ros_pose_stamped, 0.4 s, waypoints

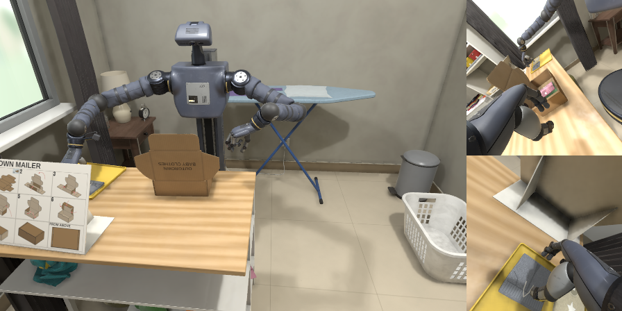R 594 -435 71, -15 2 -99, 98 -13 -15, 67, tips 15 6 124, 24 88 125, 6 88 125, -10 40 66, -22 39 60. L 467 242 172, 1 -17 -98, -5 98 -17, 26, tips 15 -26 124, 23 -67 125, 6 -67 125, -10 -40 66, -21 -39 60. Base. Camera 1597 385 745, -87 -13 -47, -12 99 -3
right_pose: {position: {x: 0.5941, y: -0.4349, z: 0.0714}, orientation: {x: -0.751, y: -0.655, z: 0.052, w: 0.058}}
right_gripper: {position: 0.0675}
right_thumb: {thumb_x: 0.0151, thumb_y: 0.0057, thumb_z: 0.1245}
right_index: {index_x: 0.0241, index_y: 0.0882, index_z: 0.1250}
right_middle: {middle_x: 0.0058, middle_y: 0.0882, middle_z: 0.1250}
right_ring: {ring_x: -0.0102, ring_y: 0.0404, ring_z: 0.0661}
right_little: {little_x: -0.0217, little_y: 0.0386, little_z: 0.0600}
left_pose: {position: {x: 0.4666, y: 0.2423, z: 0.1723}, orientation: {x: -0.028, y: 0.996, z: -0.087, w: 0.003}}
left_gripper: {position: 0.0262}
left_thumb: {thumb_x: 0.0152, thumb_y: -0.0258, thumb_z: 0.1241}
left_index: {index_x: 0.0231, index_y: -0.0668, index_z: 0.1255}
left_middle: {middle_x: 0.0063, middle_y: -0.0673, middle_z: 0.1249}
left_ring: {ring_x: -0.0100, ring_y: -0.0405, ring_z: 0.0660}
left_little: {little_x: -0.0213, little_y: -0.0388, little_z: 0.0598}
base: {forward: 0.0000, left: 0.0000, turn_left: 0.000}

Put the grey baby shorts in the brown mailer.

right_pose: {position: {x: 0.5850, y: -0.4360, z: 0.0254}, orientation: {x: -0.759, y: -0.642, z: 0.067, w: 0.079}}
right_thumb: {thumb_x: 0.0148, thumb_y: 0.0054, thumb_z: 0.1241}
right_index: {index_x: 0.0243, index_y: 0.0879, index_z: 0.1253}
right_middle: {middle_x: 0.0058, middle_y: 0.0883, middle_z: 0.1251}
right_ring: {ring_x: -0.0102, ring_y: 0.0404, ring_z: 0.0663}
right_little: {little_x: -0.0212, little_y: 0.0386, little_z: 0.0594}
left_pose: {position: {x: 0.4664, y: 0.2423, z: 0.1723}, orientation: {x: -0.028, y: 0.996, z: -0.087, w: 0.003}}
left_gripper: {position: 0.0263}
left_thumb: {thumb_x: 0.0155, thumb_y: -0.0264, thumb_z: 0.1245}
left_index: {index_x: 0.0231, index_y: -0.0670, index_z: 0.1255}
left_middle: {middle_x: 0.0063, middle_y: -0.0669, middle_z: 0.1252}
left_ring: {ring_x: -0.0100, ring_y: -0.0406, ring_z: 0.0656}
left_little: {little_x: -0.0209, little_y: -0.0387, little_z: 0.0594}
